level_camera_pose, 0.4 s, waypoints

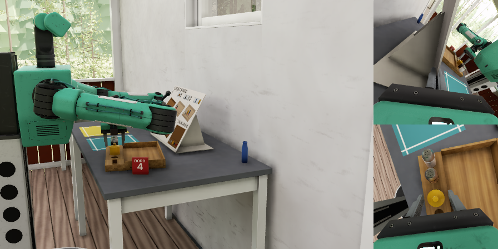R -333 464 1715, -7 92 39, 98 0 18, 64. L -148 426 2204, 19 26 -95, -81 -50 -30, 3. Base. Camera 546, 0 22 98, 100 1 0
R417616679493592539598500518064 L463607801519526405419450470003 B500500500

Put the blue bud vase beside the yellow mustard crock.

R426597678491595530595500530064 L463606801519524405419450471000
